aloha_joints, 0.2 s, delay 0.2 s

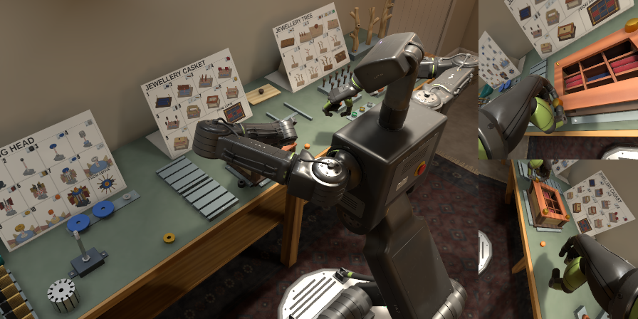R joints 92 89 -100 126 94 -46 -16, 371 -287 128, 2 0 -100, 66 75 1, 16, tips 17 25 107, 17 69 108, 7 43 74, -10 40 66, -22 39 60. L joints 97 26 -116 124 50 -88 124, 417 89 79, 0 1 -100, -95 -31 -1, 7, tips 19 -31 106, 18 -63 107, 7 -44 71, -10 -40 63, -21 -39 56. Torso joints 398. Base. Camera -391 886 1125, 56 -50 -67, -67 -74 -1
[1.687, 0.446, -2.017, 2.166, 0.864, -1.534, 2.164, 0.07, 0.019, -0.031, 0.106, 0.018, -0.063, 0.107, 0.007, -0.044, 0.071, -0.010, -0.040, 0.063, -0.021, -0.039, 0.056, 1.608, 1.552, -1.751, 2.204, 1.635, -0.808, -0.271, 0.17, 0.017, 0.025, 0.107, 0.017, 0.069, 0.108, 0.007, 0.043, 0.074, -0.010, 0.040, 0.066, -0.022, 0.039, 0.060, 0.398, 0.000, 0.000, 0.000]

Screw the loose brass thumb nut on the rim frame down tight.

[1.751, 0.582, -2.104, 2.230, 0.718, -1.214, 1.803, 0.00, 0.018, -0.037, 0.103, 0.019, -0.055, 0.104, 0.007, -0.044, 0.066, -0.010, -0.040, 0.059, -0.021, -0.040, 0.054, 1.606, 1.552, -1.753, 2.202, 1.635, -0.805, -0.274, 0.17, 0.017, 0.025, 0.107, 0.017, 0.069, 0.108, 0.007, 0.043, 0.074, -0.010, 0.040, 0.065, -0.021, 0.039, 0.060, 0.399, 0.000, 0.000, 0.000]
